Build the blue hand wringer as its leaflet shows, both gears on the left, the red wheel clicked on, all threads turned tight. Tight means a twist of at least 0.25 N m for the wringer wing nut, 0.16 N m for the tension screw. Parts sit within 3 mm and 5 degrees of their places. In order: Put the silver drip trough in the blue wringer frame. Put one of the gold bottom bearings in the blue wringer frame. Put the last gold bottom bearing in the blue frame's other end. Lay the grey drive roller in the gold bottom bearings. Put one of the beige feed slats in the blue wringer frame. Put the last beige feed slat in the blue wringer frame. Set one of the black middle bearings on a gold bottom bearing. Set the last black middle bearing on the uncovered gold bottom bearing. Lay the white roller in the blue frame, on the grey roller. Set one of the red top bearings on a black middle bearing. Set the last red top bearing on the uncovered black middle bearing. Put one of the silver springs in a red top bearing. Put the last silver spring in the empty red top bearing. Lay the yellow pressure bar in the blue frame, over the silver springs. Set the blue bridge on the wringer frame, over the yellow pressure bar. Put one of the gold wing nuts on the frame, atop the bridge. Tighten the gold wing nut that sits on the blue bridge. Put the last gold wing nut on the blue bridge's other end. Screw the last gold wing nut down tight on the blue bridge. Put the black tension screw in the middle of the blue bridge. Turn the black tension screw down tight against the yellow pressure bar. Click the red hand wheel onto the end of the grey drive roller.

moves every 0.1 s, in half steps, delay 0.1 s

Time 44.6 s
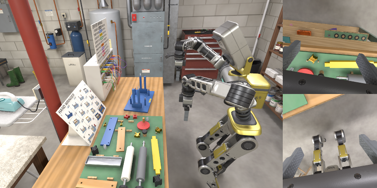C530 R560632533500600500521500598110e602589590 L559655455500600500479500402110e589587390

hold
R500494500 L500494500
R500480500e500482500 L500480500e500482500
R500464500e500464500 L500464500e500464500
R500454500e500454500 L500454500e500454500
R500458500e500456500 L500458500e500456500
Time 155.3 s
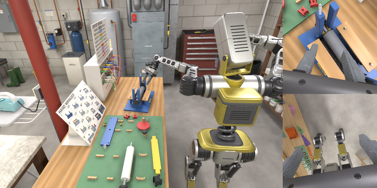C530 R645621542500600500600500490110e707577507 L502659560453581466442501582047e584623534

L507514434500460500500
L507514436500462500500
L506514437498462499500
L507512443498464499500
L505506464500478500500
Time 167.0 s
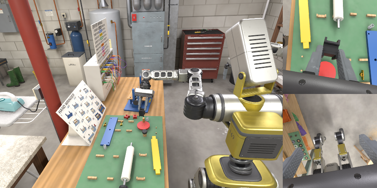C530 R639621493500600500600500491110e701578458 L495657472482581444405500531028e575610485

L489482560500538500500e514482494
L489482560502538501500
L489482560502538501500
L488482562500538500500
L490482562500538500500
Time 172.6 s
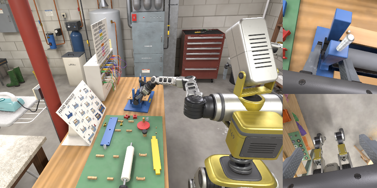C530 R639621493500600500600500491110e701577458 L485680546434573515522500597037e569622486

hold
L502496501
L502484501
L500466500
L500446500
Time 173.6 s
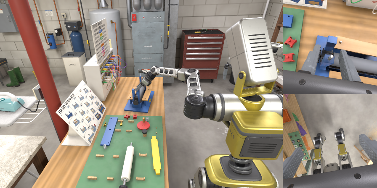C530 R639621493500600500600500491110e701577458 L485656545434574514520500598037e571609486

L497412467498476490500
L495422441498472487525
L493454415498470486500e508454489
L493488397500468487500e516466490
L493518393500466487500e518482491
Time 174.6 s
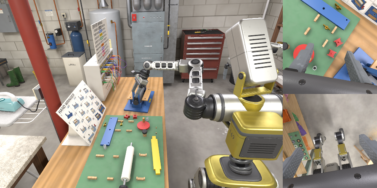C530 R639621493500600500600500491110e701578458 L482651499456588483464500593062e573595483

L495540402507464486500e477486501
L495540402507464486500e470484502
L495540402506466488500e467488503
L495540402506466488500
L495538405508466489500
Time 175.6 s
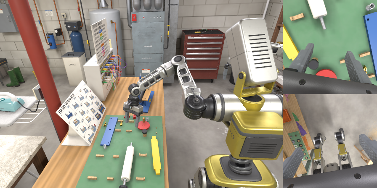C530 R639621493500600500600500491110e701577458 L479672447489598483415500552062e546589483

L493538401513466493500
L493540401514466494500
L490540402513468496500
L490538402511470497500
L490536407510472498500
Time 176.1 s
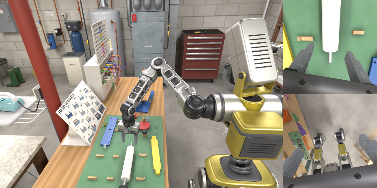C530 R639621493500600500600500491110e701577458 L477682423498600493404500527062e522588474

L493534415510474498500
L494528434507480499500
L495518454504488500500
L498508478503494499500
L499502493
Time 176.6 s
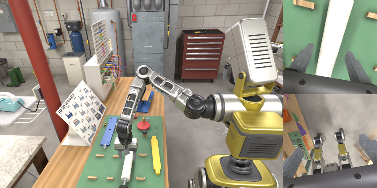C530 R639621493500600500600500491110e701577458 L475689405500600500400500509062e501594459

hold
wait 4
L501500503
hold
hold
hold
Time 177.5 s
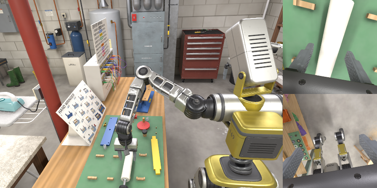C530 R639621493500600500600500491110e701577458 L475689405501600500400501508062e501594459

L496516498501500503500
L495532497
L496542498
L498542499
L500536500
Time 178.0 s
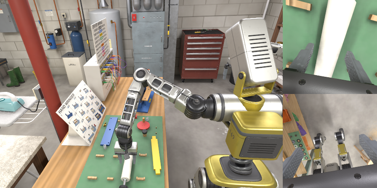C530 R639621493500600500600500491110e701577458 L474696405499600500400499508062e498595456

L500526500
L500514500
hold
hold
hold
L500500500500500500470
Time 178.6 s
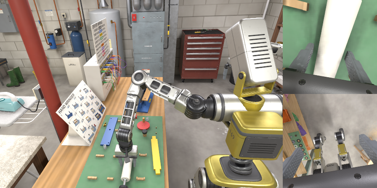C530 R639621493500600500600500491110e701577458 L474701405499600500400499508062e496598454

hold
hold
hold
L500492500
L500476500
L500456509
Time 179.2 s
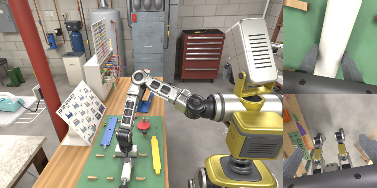C530 R639621493500600500600500491110e701577458 L474700405500600500400500508043e497597455

L501438528500502500500
L505430550500504500500
L508432572500504500500
L509440586500504500500
L510446593500504500500
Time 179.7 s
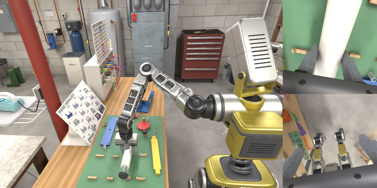C530 R639620493500600500600500491110e701577458 L475686415499600500401499511043e508590465

L509452595500504500500
L509454595500504500500
L509452595502506501500
L509452595502506501500
L509452595500504500500
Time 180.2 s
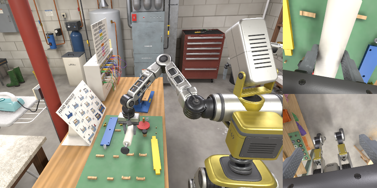C530 R639621493500600500600500491110e701577458 L478673440499600499401499514043e531584477

L508452597501504498500
L508452597503506499500
L509454595502506501500e547492504
L509454595500504500500e541494503
L511452596500504500500e533498502
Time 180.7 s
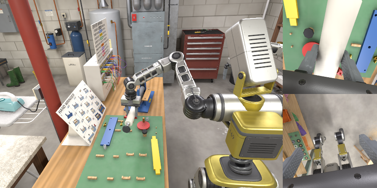C530 R639620493500600500600500491110e701577458 L480661466499600500402499519043e548583480

L508452592502504501500e524500501
L508454588502504501500e515500501
L507462573e509500500
L505472555502502501500e503500499
L503482533502502501500
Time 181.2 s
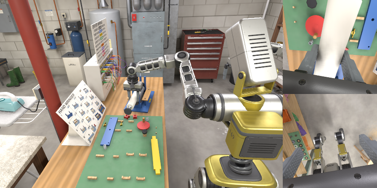C530 R639621493500600500600500491110e701577458 L483650490499600499402500522043e554583481

hold
hold
L500496500
hold
B503500500
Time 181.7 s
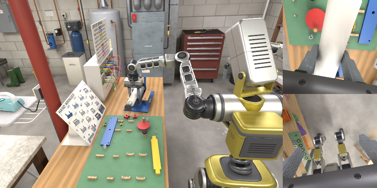C530 R639621493500600500600500491110e701578458 L483648495499600500403499523043e554584481

B511500500
B522500500
B533500500
B544500500
L502496501 B552500500
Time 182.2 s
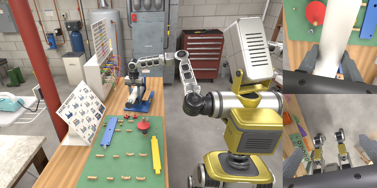C530 R640620501500600500600500491110e702578467 L484648503499600500403499523043e555584489

B558500500
B563500500
B566500500
B567500501
B565500501
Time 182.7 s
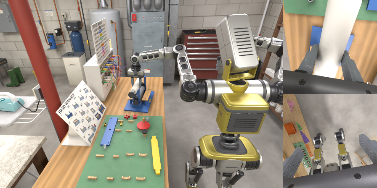C530 R642621533500600500600500491110e705578499 L487648535499600500403499523043e558584521

B561500500
B555500500
B548500500
B540500500
B530500500
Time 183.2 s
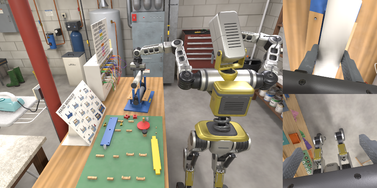C530 R645621565500600500600500491110e707578530 L489648566499600500403499523043e560584553

B519500500
hold
hold
hold
hold
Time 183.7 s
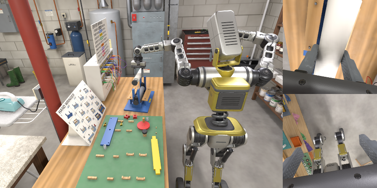C530 R646620573500600500600500491110e708578539 L490648575499600500403499523043e561584562

hold
hold
hold
L502510496
L501526494
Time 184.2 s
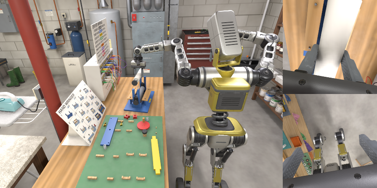C530 R646621573500600500600500491110e708578539 L490649575499600500403499523043e561584562

L502534496
L501534498
L501532498
L501526498
L501514498
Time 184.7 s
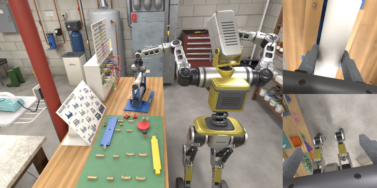C530 R646621573500600500600500491110e708578539 L490658574499600500403499523043e561588563

hold
hold
L500494500
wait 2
L501494498
hold
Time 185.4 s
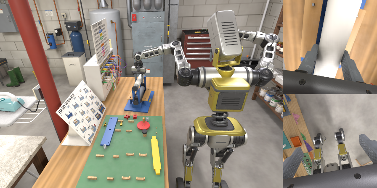C530 R646621573500600500600500491110e708578539 L490660574499600500403499522043e560589564

L499494497
hold
L501496498
hold
L502502501
L501514503501502498500
L500532500
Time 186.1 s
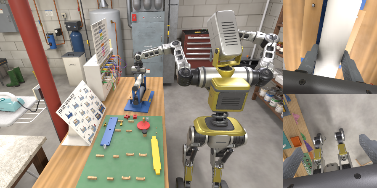C530 R646621573500600500600500491110e708578539 L490661574499600500403499523043e560589564

L500552500
L501560498
L500554500
L501542498
L501528498
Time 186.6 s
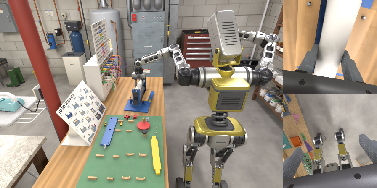C530 R646621574500600500600500491110e708578539 L490674574500600500403500523043e558596566

L500518500
L502514501
L502510501
hold
hold
